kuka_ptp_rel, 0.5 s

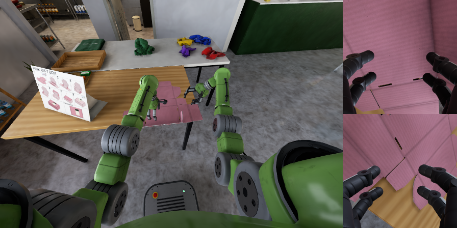R joints 16 27 47 29 81 -123 -25, 658 -209 890, 18 57 -80, 46 67 58, 55, tips 18 -36 147, 18 35 147, -18 35 147, -18 -35 146. L joints -17 16 79 1 39 -117 41, 583 46 857, 2 1 -100, -96 27 -1, 75, tips 18 46 147, 18 -46 147, -18 -45 146, -18 45 147. Torso joints 638. Base. Camera 108 -10 1476, 59 -7 -81, -12 -99 0

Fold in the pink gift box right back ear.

R: PTP_REL {A1 0.18, A2 2.41, A3 -6.48, A4 4.85, A5 -0.96, A6 6.13, A7 -18.67}
R: GRIP(55.4)
L: PTP_REL {A1 0.28, A2 -3.25, A3 0.07, A4 0.80, A5 -1.14, A6 2.86, A7 12.80}
L: GRIP(75.8)
